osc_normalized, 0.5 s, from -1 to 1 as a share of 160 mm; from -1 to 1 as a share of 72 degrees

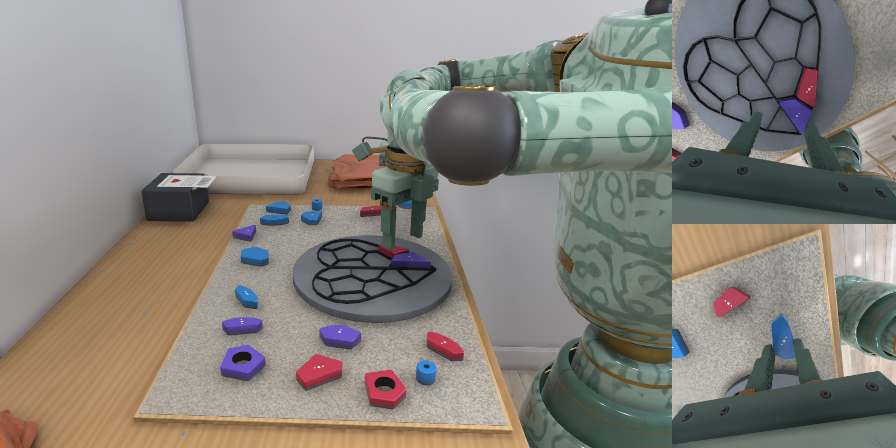R 413 -201 79, 0 0 -100, -100 4 0, 27. L 433 3 90, 0 1 -100, -72 -69 -1, 58. Base. Camera 504 759 454, 5 -91 -41, -100 -5 -1

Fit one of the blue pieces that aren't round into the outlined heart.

[0.253, 0.466, 0.063, -0.004, -0.003, 0.484, 1.00, 0.341, 0.633, 0.012, -0.003, -0.001, 0.292, 0.08, 0.000, 0.000, 0.000]
